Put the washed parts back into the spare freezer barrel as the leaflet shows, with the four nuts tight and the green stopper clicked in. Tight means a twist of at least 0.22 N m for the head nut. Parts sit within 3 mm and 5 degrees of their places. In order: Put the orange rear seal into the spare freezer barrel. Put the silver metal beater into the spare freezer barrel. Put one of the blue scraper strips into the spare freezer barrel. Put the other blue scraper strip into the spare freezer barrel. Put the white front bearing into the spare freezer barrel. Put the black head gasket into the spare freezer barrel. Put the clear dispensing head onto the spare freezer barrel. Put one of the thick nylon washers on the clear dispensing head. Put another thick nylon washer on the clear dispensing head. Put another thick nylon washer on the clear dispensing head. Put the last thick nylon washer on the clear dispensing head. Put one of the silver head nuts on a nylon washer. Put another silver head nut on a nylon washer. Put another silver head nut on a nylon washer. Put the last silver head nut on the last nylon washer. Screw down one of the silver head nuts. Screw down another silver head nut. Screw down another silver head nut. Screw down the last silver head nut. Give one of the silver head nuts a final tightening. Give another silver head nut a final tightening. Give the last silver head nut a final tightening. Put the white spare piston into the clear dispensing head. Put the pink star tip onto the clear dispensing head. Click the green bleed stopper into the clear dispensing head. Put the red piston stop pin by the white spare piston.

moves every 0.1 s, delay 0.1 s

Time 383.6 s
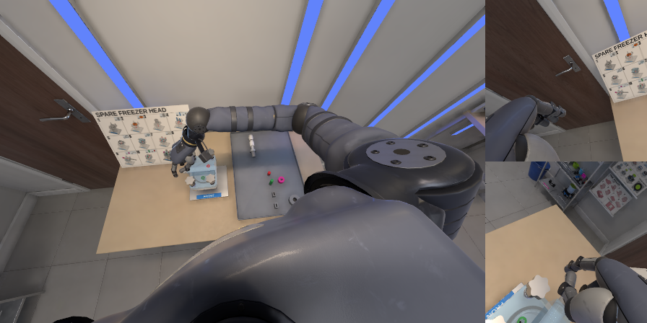C562 R452636320510599506413512452000t533578594i529610622m505540563r490538559l478538554e545588338 L359561261500600500549500413096t515512623i521394624m504394625r487393622l472396602e376569185 E471562

R500520501501485498500
R500522501500493499500
R501517500500498500500
R501508500
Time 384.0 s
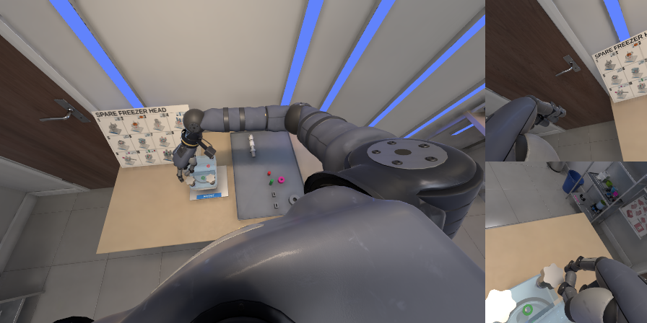C562 R452645321511599508421514440000t533578594i529610622m505540563r490538559l478538554e543590337 L359561261500600500549500413096t515512623i521394624m504394625r487393622l472396602e376569185 E471562

hold
hold
hold
R508500507
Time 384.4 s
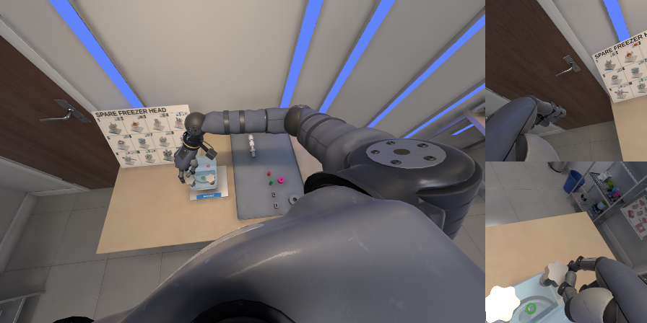C562 R452645321511599508421514440000t533578594i529610622m505540563r490538559l478538554e543591336 L359561261500600500549500413096t515512623i521394624m504394625r487393622l472396602e376569185 E471562

R516500513
R518499513
R517500508
R517501501
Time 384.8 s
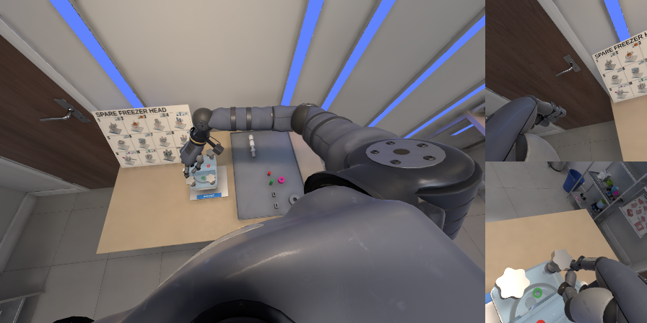C562 R459645326511599508420514441000t533578594i526612621m505540563r490538559l478538554e550590337 L359561261500600500549500413096t515512623i521394624m504394625r487393622l472396602e376569184 E471562

R516501494i503496501
R514501488i503497501
R509500483i504499500
R502500481i505501499
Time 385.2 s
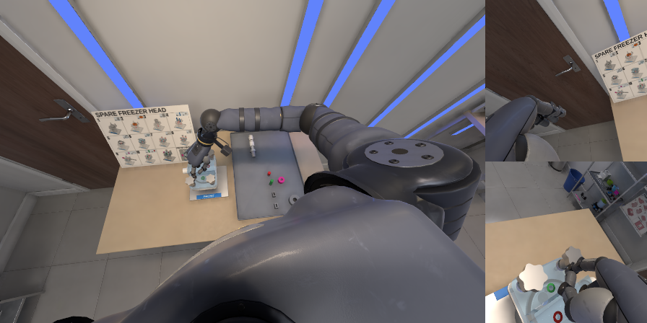C562 R464645322511599508420514441000t533578594i526605623m505540563r490538559l478538554e555590336 L359560261500600500549500413096t515512623i521394624m504394625r487393622l472396602e376569184 E471562

R495501482i505503499
R488501485e488501501
R484500490i501506498
R482499498i501507498
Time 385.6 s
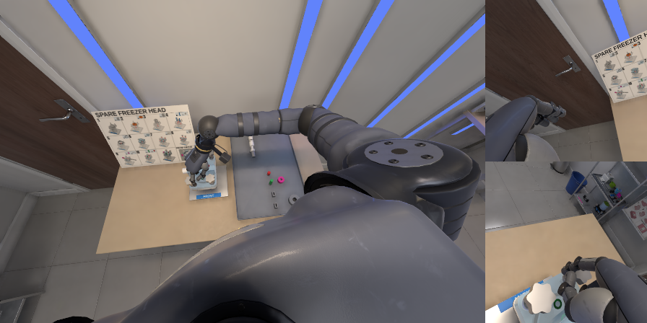C562 R460645316511599508421514440000t533578594i533606622m505540563r490538559l478538554e551590337 L359560261500600500549500413096t515512623i521394624m504394625r487393622l472396602e376569185 E471562

R482499505i500507497
R485499511i498506498
R491500516i496502499
R497500518i495501500
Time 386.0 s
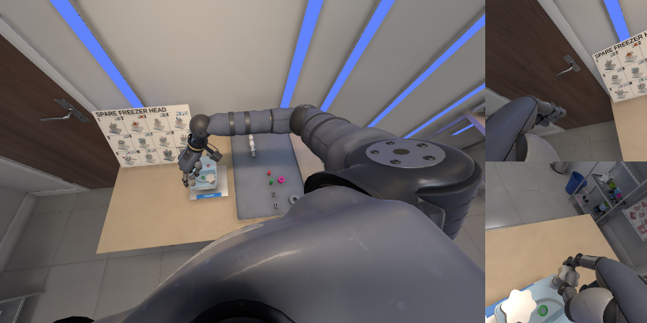C562 R455645321511599508421514440000t533578594i534617618m505540563r490538559l478538554e546590337 L359560261500600500549500413096t515512623i521394624m504394625r487393622l472396602e376569185 E471562

R504501518i495498501
R511501514i494493504
R515501509i495491504
R517501502i498490505
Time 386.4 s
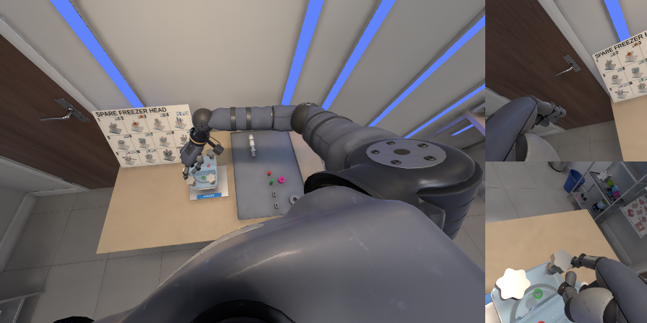C562 R459645325511599508420514441000t533578594i525616619m505540563r490538559l478538554e550589338 L359560261500600500549500413096t515512623i521394624m504394625r487393622l472396602e376569185 E471562

R518501496i500493503
R514501489i501494502
R509500484i503497501
R502501482
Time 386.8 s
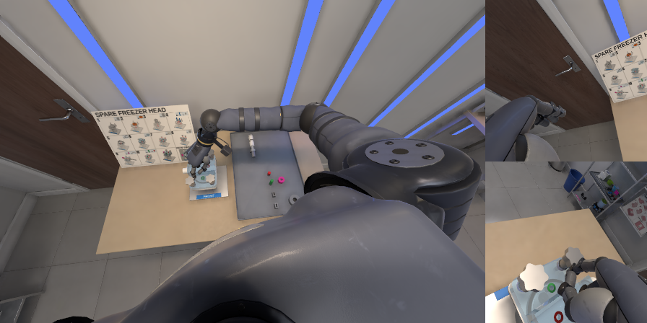C562 R464645322511599508420514441000t533578594i523605623m505540563r490538559l478538554e555589337 L359560261500600500549500413096t515512623i521394624m504394625r487393622l472396602e376569184 E471562

R495501482i504502500
R489501484i504502499
R484501489i505505498
R480501497i503508497
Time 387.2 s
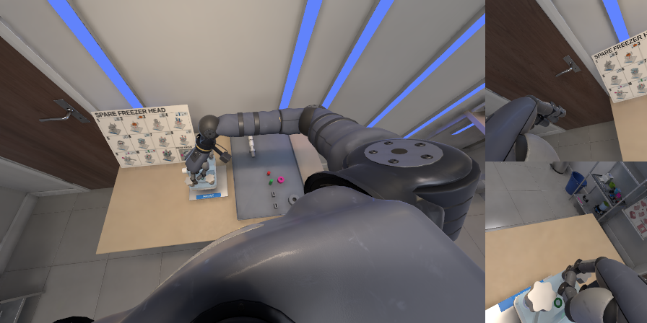C562 R460646316511599508421514440000t533578594i532599624m505540563r490538559l478538554e551591336 L359560261500600500549500413096t515512623i521394624m504394625r487393622l472396602e375569185 E471562

R479499504i501510497
R483499511i497509497
R489500517i495507498
R497500520i494504499
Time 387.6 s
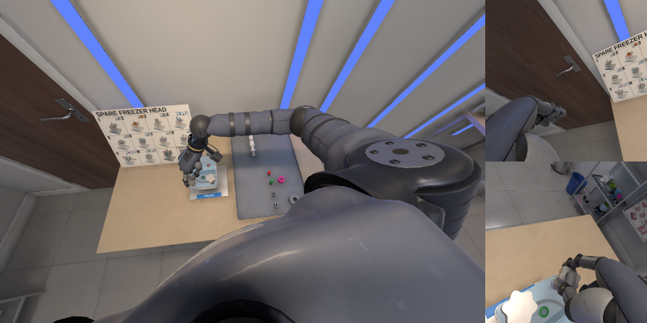C562 R456645320511599508421514440000t533578594i533614619m505540563r490538559l478538554e546591337 L359560261500600500549500413096t515512623i521394624m504394625r487393622l472396602e376569185 E471562

R505500519i496500501
R511500514i496497502
R515501509i498495503
R517501502i500494503
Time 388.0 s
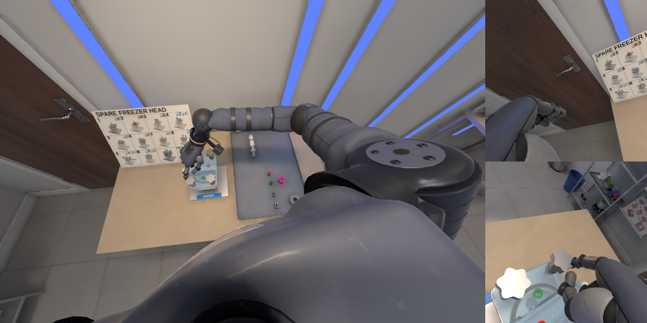C562 R459645326511599508420514441000t533578594i525617618m505540563r490538559l478538554e550590337 L359560261500600500549500413096t515512623i521394624m504394625r487393622l472396602e376569184 E471562

R517501496i501496502
R514501489i504495502
R510501483i507495502
R504501479i509496501
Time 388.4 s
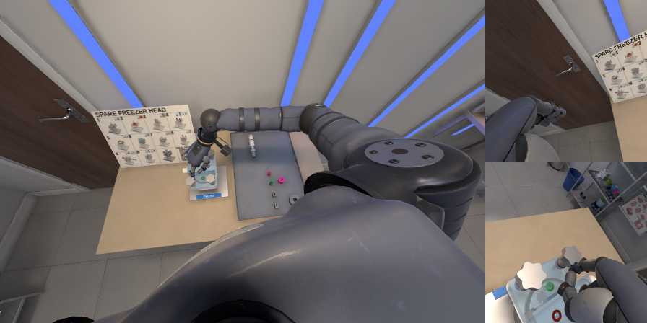C562 R464645322511599508420514442000t533578594i525606623m505540563r490538559l478538554e555590336 L359560261500600500549500413096t515512623i521394624m504394625r487393622l472396602e376569184 E471562

R496500480i507499500
R488500483i504501499
R483500489i502503499
R481500498i501504499
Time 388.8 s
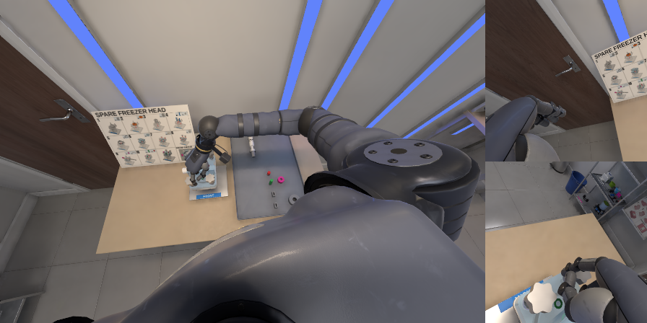C562 R461646317511599508421514440000t533578594i532602624m505540563r490538559l478538554e551592336 L359560261500600500549500413096t515512623i521394624m504394625r487393622l472396602e376569185 E471562

R482500505i498505498
R485499512i496506498
R490500517i494505499
R498500519
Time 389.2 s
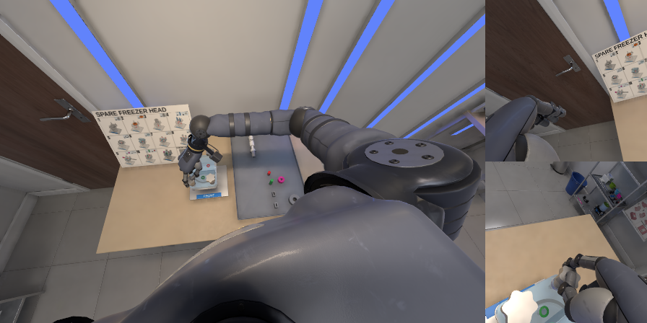C562 R455646320511599508421514440000t533578594i533614619m505540563r490538559l478538554e546591337 L359560261500600500549500413096t515512623i521394624m504394625r487393622l472396602e376569185 E471562

R505500519i496499501e504493504
R511501515i496495502
R516501510i498493503
R521501506
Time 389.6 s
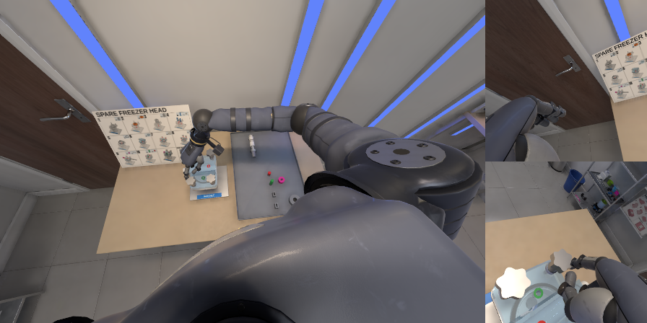C562 R459646325511599508420514441000t533578594i525616619m505540563r490538559l478538554e550590337 L359561261500600500549500413096t515512623i521394624m504394625r487393622l472396602e376569184 E471562

R523501503i501494503
R516500500i501494502
Ri502497501
Ri502499500
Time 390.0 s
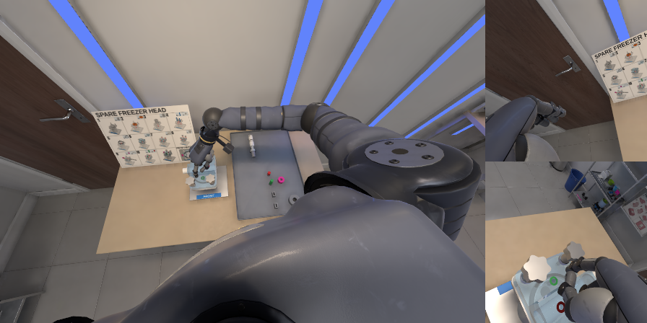C562 R465646326511599508421514441000t533578594i526608622m505540563r490538559l478538554e555589337 L359560261500600500549500413096t515512623i521394624m504394625r487393622l472396602e376569185 E471562

Ri502501500
hold
Ri501501500
R501495500
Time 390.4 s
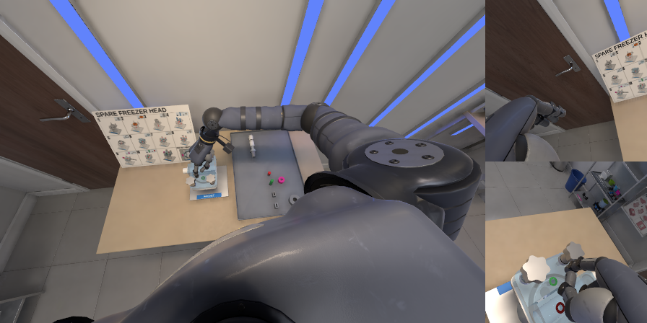C562 R465646326511599508421514440000t533578594i529610622m505540563r490538559l478538554e555589337 L359561261500600500549500413096t515512623i521394624m504394625r487393622l472396602e376569185 E471562

R501485500
R504478506
R511476516
R518480526
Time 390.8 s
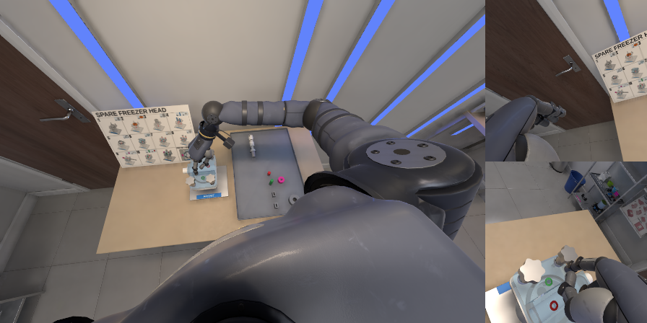C562 R467638330511599509421514441000t533578594i529610622m505540563r490538559l478538554e558585339 L359561261500600500549500413096t515512623i521394624m504394625r487393622l472396602e376569185 E471562

R524487533
R527495537
R527501538
R523509534
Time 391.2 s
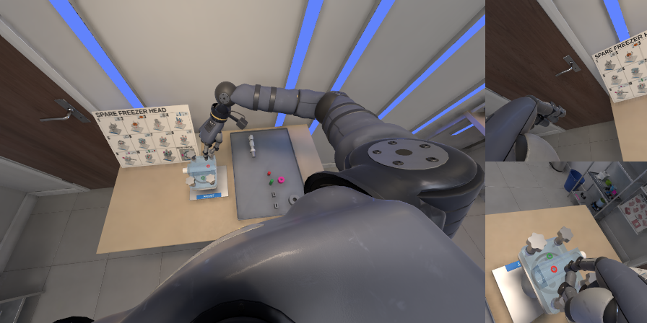C562 R479635347511599508421513441000t533578594i529610622m505540563r490538559l478538554e566581340 L359561261500600500549500413096t515512623i521394624m504394625r487393622l472396602e376569185 E471562

R519517527
R513522518
R506522508
R501517501
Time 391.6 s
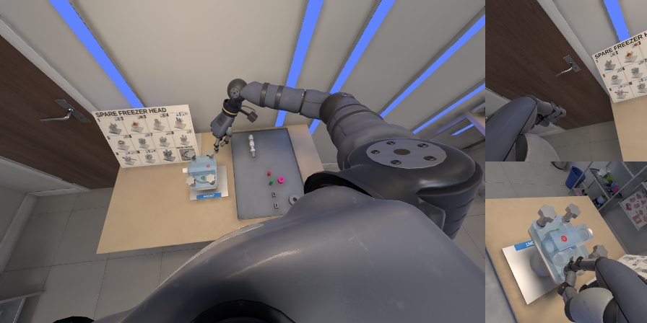C562 R483643353511599508421513440000t533578594i529610622m505540563r490538559l478538554e568583338 L359561261500600500549500413096t515512623i521394624m504394625r487393622l472396602e376569185 E471562

hold
hold
hold
R492501493e495499502
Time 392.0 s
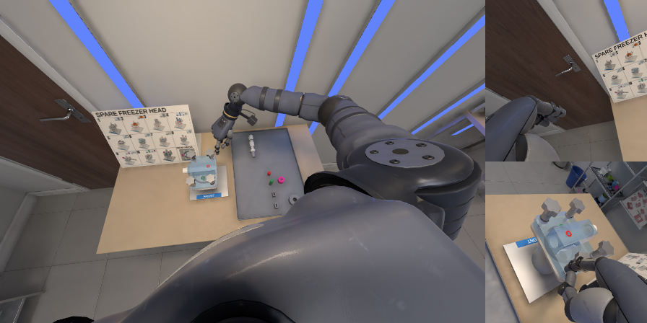C562 R483645353511599508421514441000t533578594i529610622m505540563r490538559l478538554e568583338 L359561261500600500549500413096t515512623i521394624m504394625r487393622l472396602e376569185 E471562

R485501487
R482500488
R482500492i498502499
R481500498
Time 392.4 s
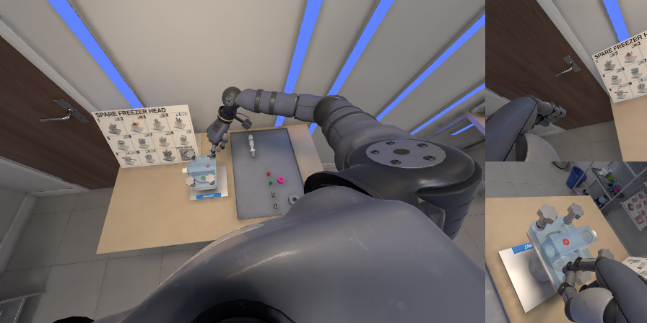C562 R477646349511599508421514440000t533578594i532606623m505540563r490538559l478538554e562584339 L359560261500600500549500413096t515512623i521394624m504394625r487393622l472396602e375569185 E471562

R482500505
R486500512i496503499
R491500517
R499500519i495498501
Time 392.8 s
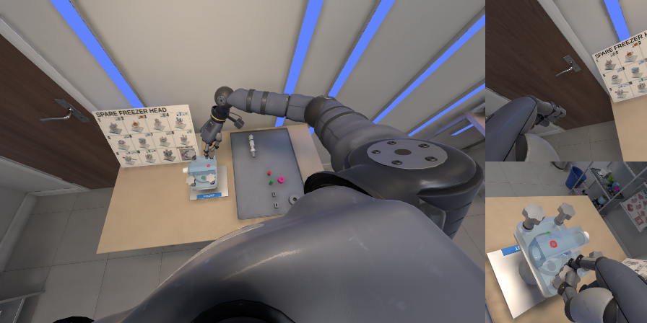C562 R471645353511599508421514440000t533578594i529614619m505540563r490538559l478538554e557585340 L359561261500600500549500413096t515512623i521394624m504394625r487393622l472396602e376569185 E471562

R506500518
R512501514
R516501509i499494502
R518501502
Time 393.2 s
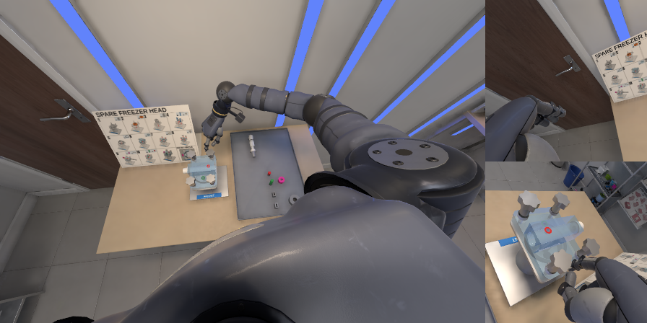C562 R475645357511599508421513441000t533578594i525614620m505540563r490538559l478538554e558584340 L359561261500600500549500413096t515512623i521394624m504394625r487393622l472396602e376569185 E471562

R518501496500500499500i501493502
R515502490i502495502
R510501484i504496502
R503502482i505499501
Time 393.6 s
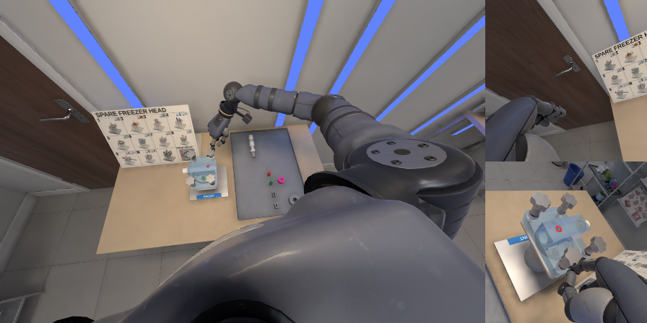C562 R480645354511599508420514442000t533578594i523604623m505540563r490538559l478538554e564584339 L359561261500600500549500413096t515512623i521394624m504394625r487393622l472396602e376569184 E471562

R496502482i505502499
R489500485i505506498
R484500490i505508497
R480500497
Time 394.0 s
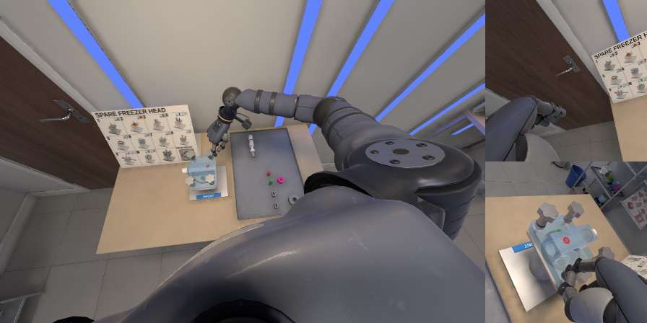C562 R477646349511599508421514440000t533578594i531601624m505540563r490538559l478538554e562585339 L359560261500600500549500413096t515512623i521394624m504394625r487393622l472396602e375569185 E471562

R481499504i502509497
R485498512i499508498e485497505
R491499517i497504499e489496504
R498501518i496501500e494496503
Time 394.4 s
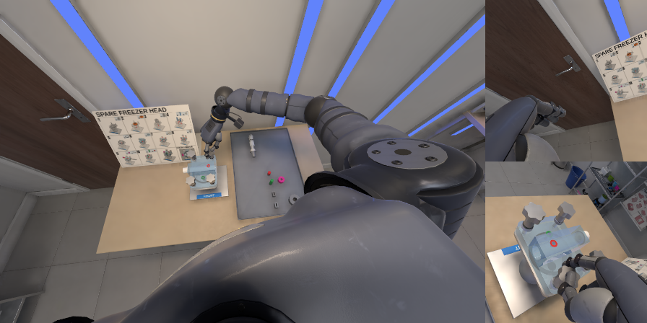C562 R472645352511599508421514440000t533578594i535615619m505540563r490538559l478538554e557584340 L359561261500600500549500413096t515512623i521394624m504394625r487393622l472396602e376569185 E471562

R505501518i496499501e499497502
R512501514i495495503
R516501510i495493504
R518501503i497491504
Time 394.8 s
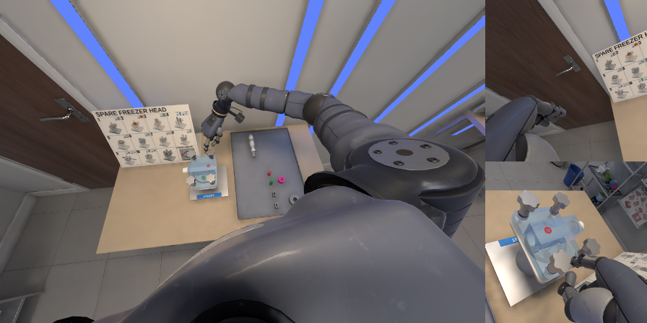C562 R474645357511599508420514441000t533578594i527617619m505540563r490538559l478538554e558583340 L359560261500600500549500413096t515512623i521394624m504394625r487393622l472396602e376569185 E471562

R519501496i500492503
R516502489i503493503
R511502484i505496502
R503501481i506500500
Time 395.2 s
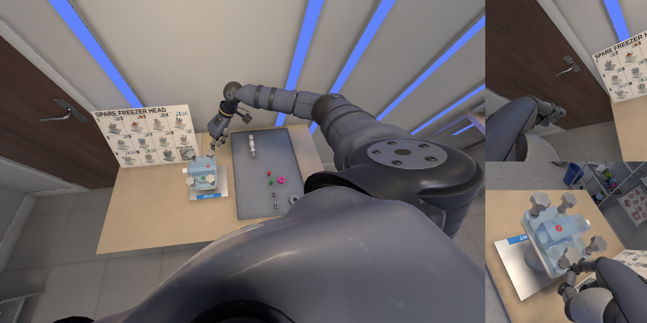C562 R480646353511599508420514442000t533578594i525604624m505540563r490538559l478538554e564583339 L359560261500600500549500413096t515512623i521394624m504394625r487393622l472396602e375569184 E471562

R495500481i503500500
R489501485i504502499
R484501490i503505498
R481500497i501509497
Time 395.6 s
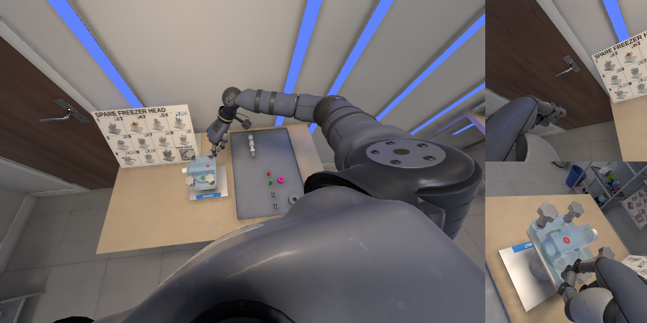C562 R477646349511599508421514440000t533578594i531599625m505540563r490538559l478538554e562584339 L359560261500600500549500413096t515512623i521394624m504394625r487393622l472396602e375569185 E471562

R481499505i500509497
R484498512i497509497
R490499517i495506498
R499500519i495503499
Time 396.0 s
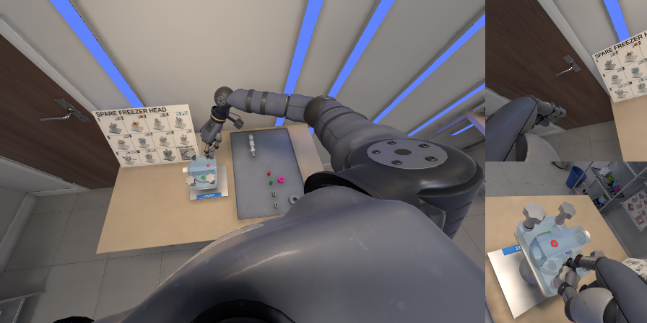C562 R471646353511599508421514440000t533578594i532615619m505540563r490538559l478538554e557585340 L359560261500600500549500413096t515512623i521394624m504394625r487393622l472396602e376569185 E471562

R506501518i496501500
R512501514i496496502
R516501509i497494503
R518501502i499492504
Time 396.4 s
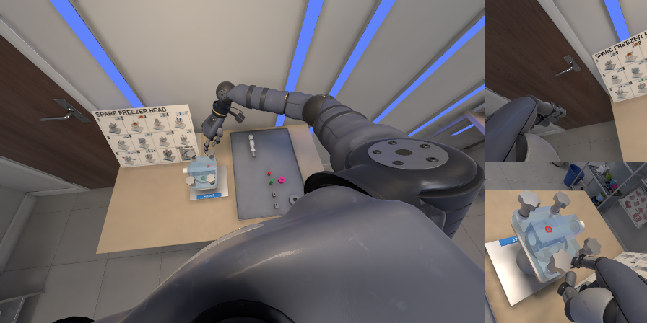C562 R475646357511599508420514441000t533578594i525618618m505540563r490538559l478538554e558584340 L359560261500600500549500413096t515512623i521394624m504394625r487393622l472396602e376569185 E471562

R518501496i500492504
R515502490i504494502
R511502484i507495502
R504501480i508499500
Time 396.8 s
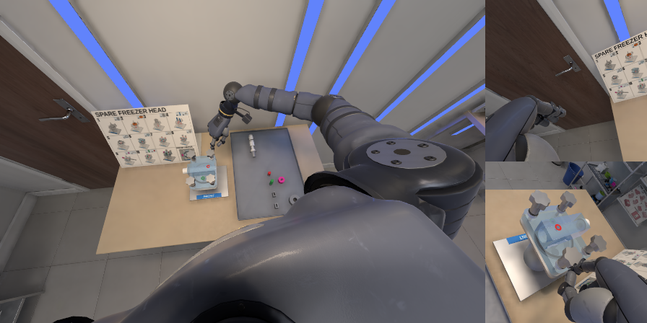C562 R480646354511599508420514442000t533578594i524604623m505540563r490538559l478538554e564584338 L359560261500600500549500413096t515512623i521394624m504394625r487393622l472396602e376569184 E471562

R497502480i508502499
R488500484i505506498e494500501
R482500489i504509497
R477499492i502511496
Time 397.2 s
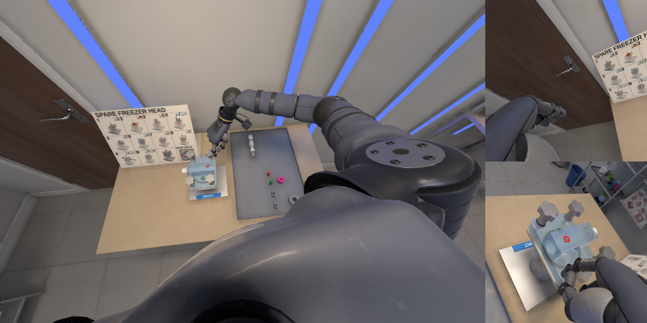C562 R476647348512599508421514440000t533578594i534601624m505540563r490538559l478538554e562585339 L359560261500600500549500413096t515512623i521394624m504394625r487393622l472396602e375569185 E471562

R473499495i498512496
R479498499i495509497 L497501500
R494500500i497502500
Ri498499501
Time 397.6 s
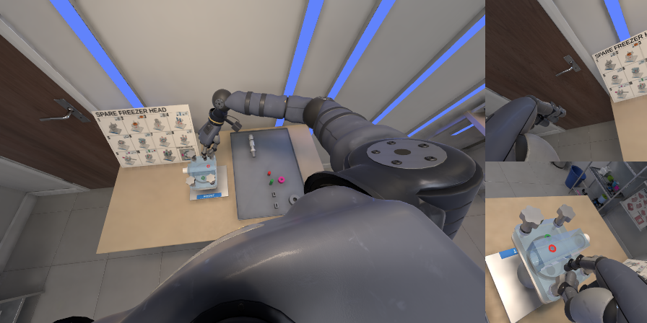C562 R471646347512599508421514440000t533578594i530612620m505540563r490538559l478538554e558585339 L359561261501600500549500413096t515512623i521394624m504394625r487393622l472396602e377569185 E471562

hold
L503499500
hold
R499495500
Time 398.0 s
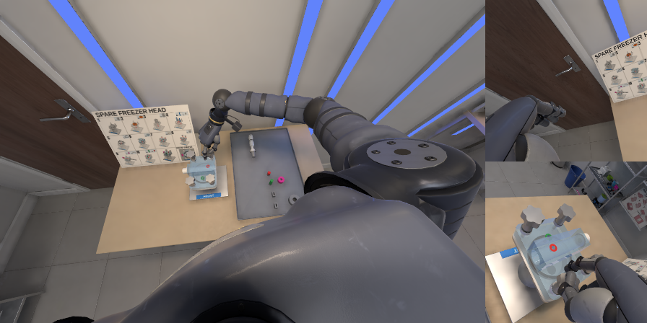C562 R471646347511599508421514441000t533578594i529610621m505540563r490538559l478538554e557585339 L359560261500600500549500413096t515512623i521394624m504394625r487393622l472396602e376569185 E471562

R499485500
R501475494
R502470484
R503476472
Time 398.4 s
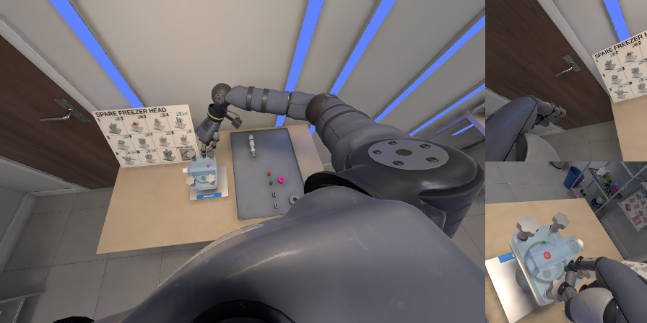C562 R471637344511599508421514441000t533578594i529610621m505540563r490538559l478538554e560582340 L359560261500600500549500413096t515512623i521394624m504394625r487393622l472396602e376569184 E471562

R504488461
R504504460
R502518468e505509494
R501525481e502509494
